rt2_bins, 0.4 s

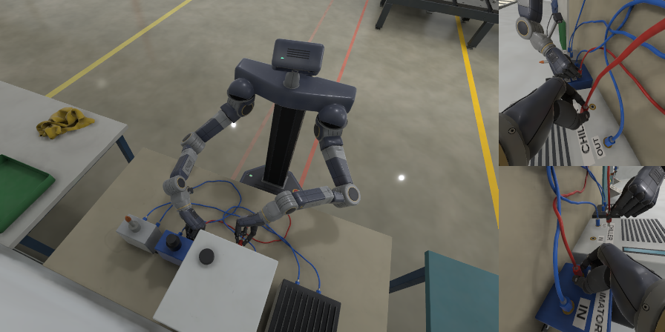R 704 -155 61, 70 5 -71, -6 100 0, 2, tips 20 36 124, 17 60 125, 7 45 63, -10 43 56, -22 42 50. L 643 31 107, 74 0 -67, 0 100 0, 4, tips 15 -34 124, 16 -59 126, 7 -45 62, -10 -43 55, -22 -42 51. Base. Camera 945 147 1058, -55 -19 -81, -37 93 4

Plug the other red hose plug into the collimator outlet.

0 130 131 126 128 128 128 255 128 128 128 128 127 127 128 128 128 128 128 128 128 128 128 128 128 128 128 128 128 255 128 128 128 128 128 128 128 128 128 128 128 128 128 128 128 128 128 128
